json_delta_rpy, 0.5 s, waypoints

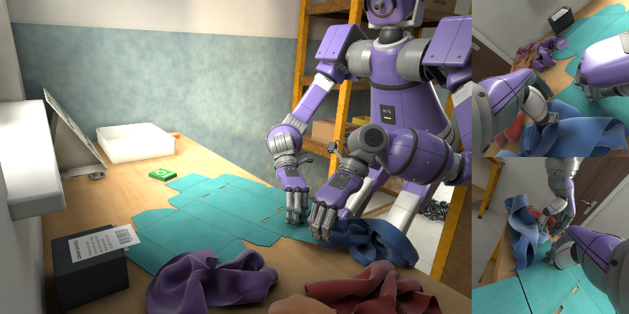R 523 91 755, 17 30 -94, 45 82 35, 0, tips 14 54 120, 23 47 124, 3 52 125, -13 51 122. L 534 181 779, 0 0 -100, -99 -14 0, 39, tips 15 -20 124, 21 -73 125, 4 -74 125, -12 -75 121. Base. Camera 1036 560 1155, -53 -78 -33, -83 55 2

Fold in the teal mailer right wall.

{"right": {"position": {"x": -2.8, "y": -7.0, "z": -24.4}, "rotation": {"roll": -2.1, "pitch": 1.2, "yaw": 0.0}, "thumb": {"thumb_x": 5.1, "thumb_y": 17.9, "thumb_z": -9.9}, "index": {"index_x": -4.1, "index_y": -13.9, "index_z": -7.2}, "middle": {"middle_x": 1.5, "middle_y": -10.4, "middle_z": -4.1}, "ring": {"ring_x": 0.0, "ring_y": 0.1, "ring_z": 0.0}}, "left": {"position": {"x": 1.6, "y": -0.1, "z": -11.4}, "grip": 0.36, "thumb": {"thumb_x": 0.0, "thumb_y": -3.0, "thumb_z": 0.0}, "index": {"index_x": 0.0, "index_y": 2.5, "index_z": 0.0}, "middle": {"middle_x": 0.0, "middle_y": 4.0, "middle_z": 0.0}, "ring": {"ring_x": 0.0, "ring_y": 3.5, "ring_z": 0.0}}, "base": {"forward": -0.1, "left": 0.0, "turn_left": 0.0}}
